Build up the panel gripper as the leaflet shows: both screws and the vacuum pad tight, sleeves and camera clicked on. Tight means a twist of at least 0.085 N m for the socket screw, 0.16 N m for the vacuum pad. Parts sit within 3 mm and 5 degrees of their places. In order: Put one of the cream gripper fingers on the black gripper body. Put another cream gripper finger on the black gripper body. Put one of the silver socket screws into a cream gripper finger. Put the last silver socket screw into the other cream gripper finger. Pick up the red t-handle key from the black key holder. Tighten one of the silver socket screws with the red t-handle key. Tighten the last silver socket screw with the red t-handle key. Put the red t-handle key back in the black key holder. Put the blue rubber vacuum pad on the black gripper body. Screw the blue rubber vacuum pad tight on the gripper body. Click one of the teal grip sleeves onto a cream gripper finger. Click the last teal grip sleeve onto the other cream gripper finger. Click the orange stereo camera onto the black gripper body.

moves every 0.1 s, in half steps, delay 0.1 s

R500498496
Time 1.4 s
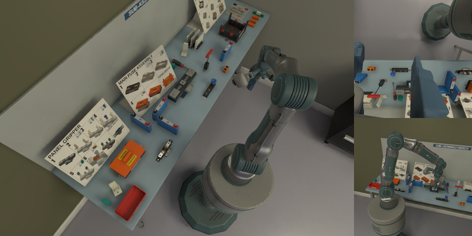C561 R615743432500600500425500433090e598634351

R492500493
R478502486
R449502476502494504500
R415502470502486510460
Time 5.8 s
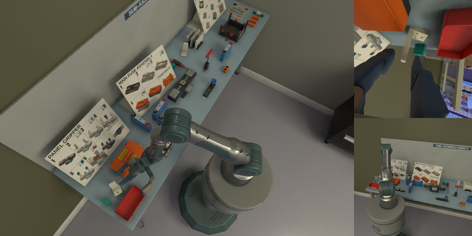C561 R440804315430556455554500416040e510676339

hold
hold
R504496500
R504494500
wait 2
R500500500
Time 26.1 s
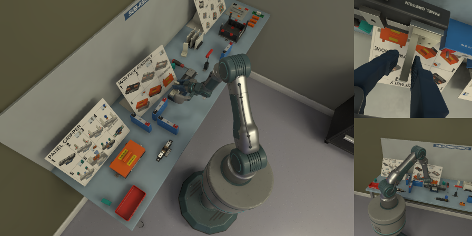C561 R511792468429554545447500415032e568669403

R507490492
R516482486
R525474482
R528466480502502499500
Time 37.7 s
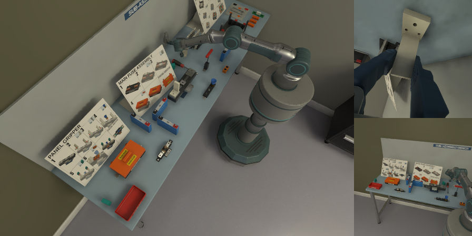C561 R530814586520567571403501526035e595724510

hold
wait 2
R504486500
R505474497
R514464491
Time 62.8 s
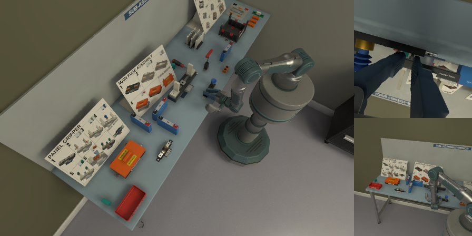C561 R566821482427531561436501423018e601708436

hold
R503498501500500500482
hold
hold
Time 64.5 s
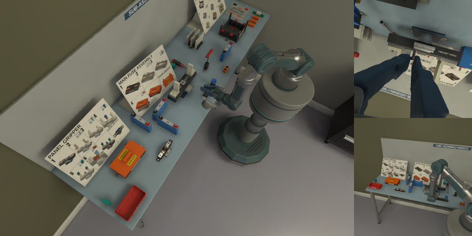C561 R556799474430531565432501426008e610686436

R411438443498508501500
R405446445499508503500
R397458451499506503500
R393472460498506501500
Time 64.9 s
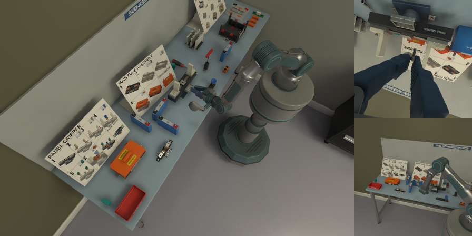C561 R537787463435531569427501431008e614680435

R389492482498506501500
R394512500498506501500
R412526520501504502500
R437532530501504502500
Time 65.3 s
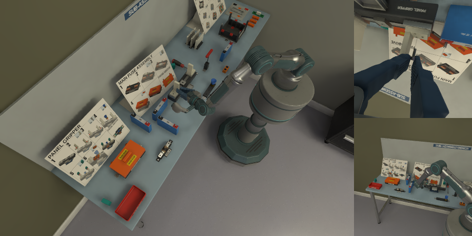C561 R514787460439532573423500436008e608690436

R465528528
R483520519
R496508511
hold
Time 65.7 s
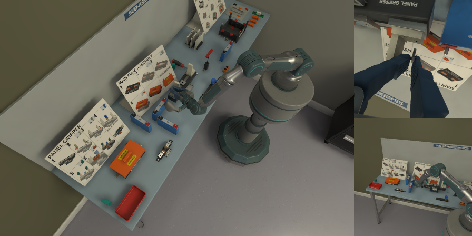C561 R506793465440531574423500437008e602699439

hold
hold
R503500501
R504502503
R502506504
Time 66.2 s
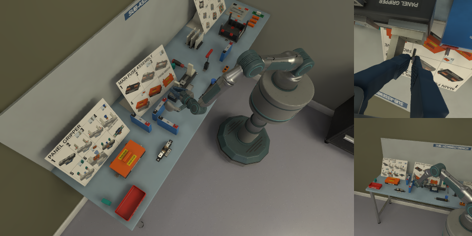C561 R506793465440531573423500437008e602700439

R503508505
R503508505
R502506504
R503506501
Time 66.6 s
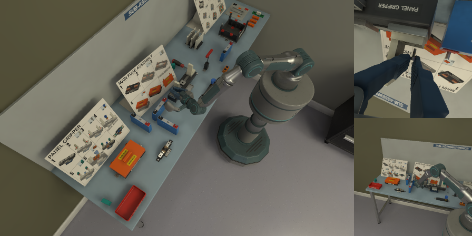C561 R506795466440531574423500437008e601701440

R504506498
R504506498
R503506501
R503506501
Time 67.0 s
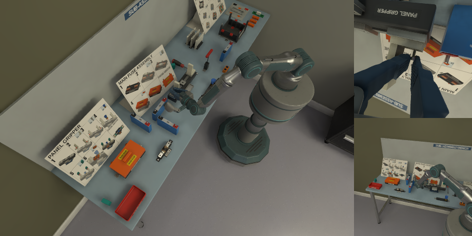C561 R506797466440531573423500437008e601703440

R503506501
R504508500
R504508500
R505506502
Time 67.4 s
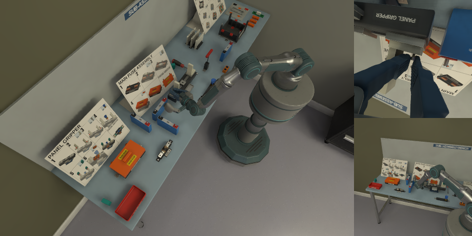C561 R506799466440531573423500436008e600704439

R504494500
hold
hold
hold
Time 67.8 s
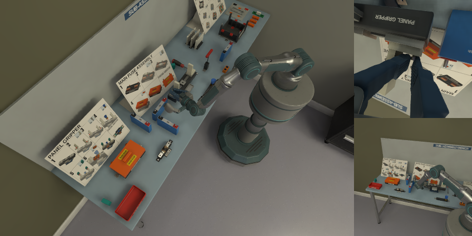C561 R506799466440531573423500437008e600704439

hold
hold
R504494500500500500510
R502496499500500500507
hold
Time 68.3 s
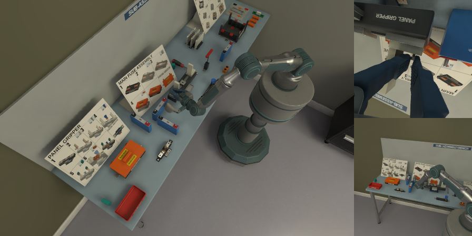C561 R506799466440531573423500437008e601704439

hold
hold
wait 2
R502498499
hold
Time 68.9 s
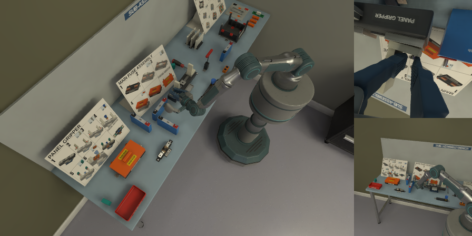C561 R506799466440531574423500437014e600704439

hold
R502496499
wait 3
R499484498
R502472495
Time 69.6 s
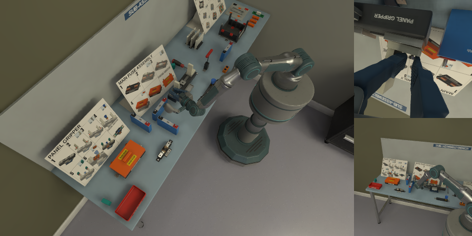C561 R505799466440531574423500437015e600705439

R521454483494494501500
R545444474487486500521
R565426478471474500500
R576422493458468500500
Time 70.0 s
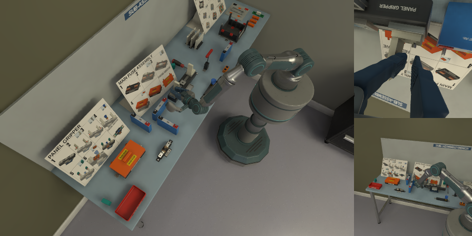C561 R509792463436534569426497433015e604694439

R585422515447474501500
R586426532442484499500
R581432546438494496500
R580436557439502493500
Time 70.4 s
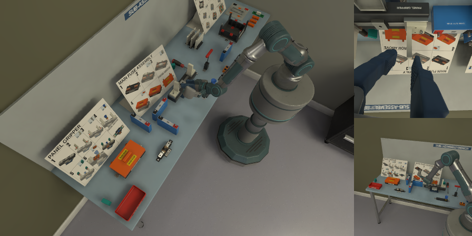C561 R525777464425551541439471426036e621663452

R578440567443508492500
R577442574447514490500
R574448582450520488500
R571456584454524486500
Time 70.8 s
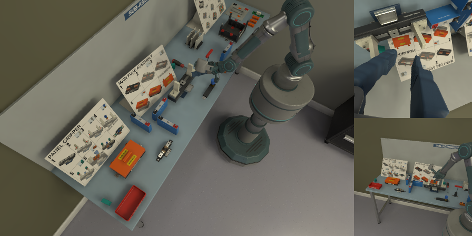C561 R540765476428567520435447445036e642644470

R555468569465522488500
R537478551478518491500
R528488540483516492500
R524488537483516492500
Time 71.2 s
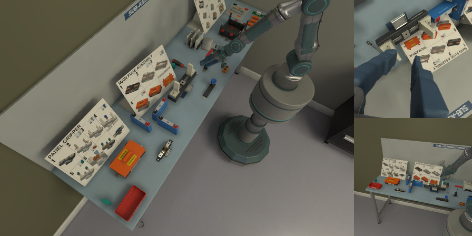C561 R552758489435576511425441470036e656637478

R527488538484514494500
R528488540484516494500
R530490545485518492500
R531490547484520490500
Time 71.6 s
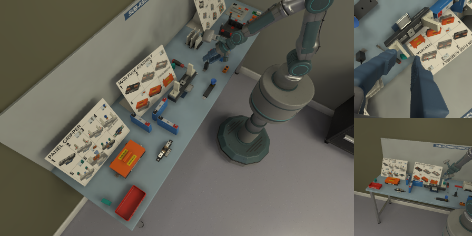C561 R557755497440580508420441486036e661636481

R531490547484520490500
R530488550482522491500
R540492570477528484500
R551496593473536475500
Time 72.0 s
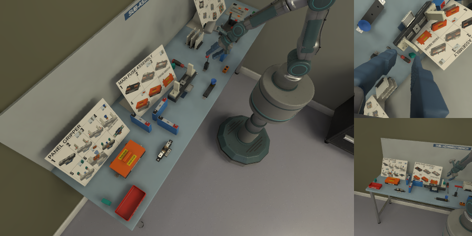C561 R562753506446584506416446505036e664635483

R552508610474538468500
R549524612479538461500
R538546604487536453500
R527562589493532448500
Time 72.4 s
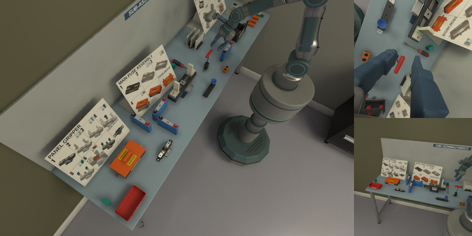C561 R572755526465594500412467535036e661637491

R513570565497524453500
R502568541503516463500
R497550521503508479500
R497530508
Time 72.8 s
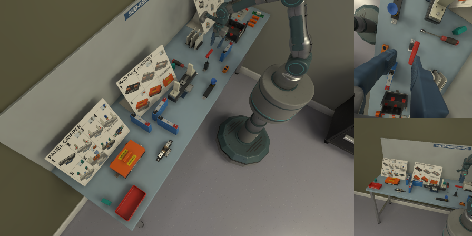C561 R575769541496600499415498552036e643647503

R501512502
hold
hold
hold
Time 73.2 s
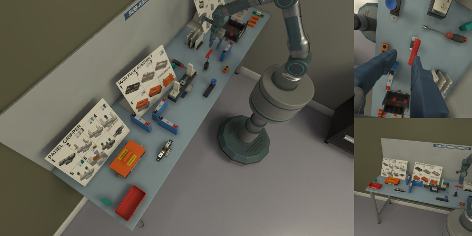C561 R574773542500600500415500553036e640650504

hold
R497508504
R494520505
R487536510497500499500
R485546511
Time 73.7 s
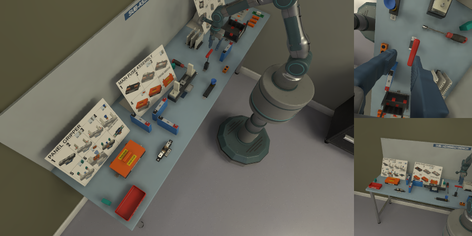C561 R573775542500600500415500553036e638651505

R491556509497498499500
R497554504
R502552499
R504548498
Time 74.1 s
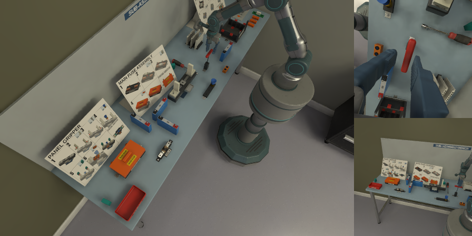C561 R571786544501600498415502552036e631657510

R507532497
R509514496
hold
hold
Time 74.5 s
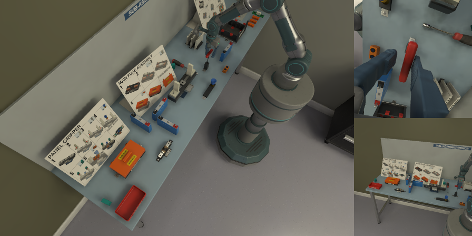C561 R571793544501600498415502552036e628660511

hold
R503498501500500500464
hold
hold
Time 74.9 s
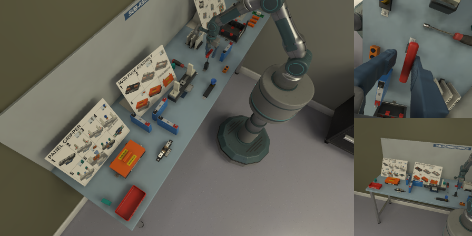C561 R572794544501600498415502552033e628660511

hold
hold
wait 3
R504482498
R504466498
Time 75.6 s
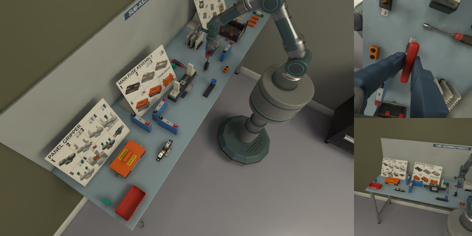C561 R572793544501600498415502552017e628661511

R504446500
R503432501
R503420501
R506418495
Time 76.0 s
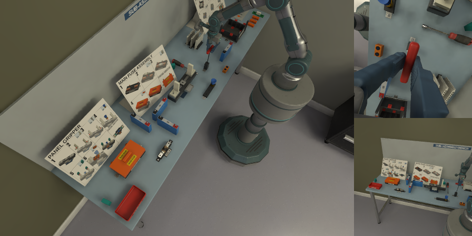C561 R572782544501600498415501552017e633656509

R527430474500492500500
R546442447500482500500
R544446415500466500500
R528446391498452501500
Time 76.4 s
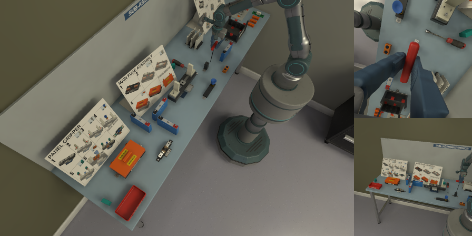C561 R577769536500600499411501545017e642648502

R502452377497446499500
R481458376497444499500
R461464377497444499500
R452468379498444501500
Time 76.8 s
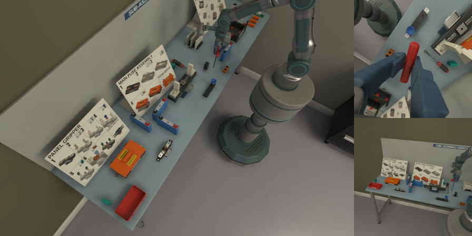C561 R576760512501600499400501508017e649641490

R442474382498446501500
R434478385496444502500
R425482389496444502500
R419486395496444502500
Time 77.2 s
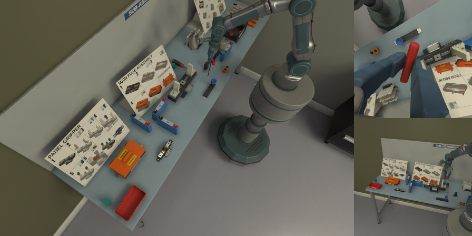C561 R563755489501600499405501469017e645642482

R412490398499444503500
R406496405499444503500
R399502413499446503500
R392508423497446504500
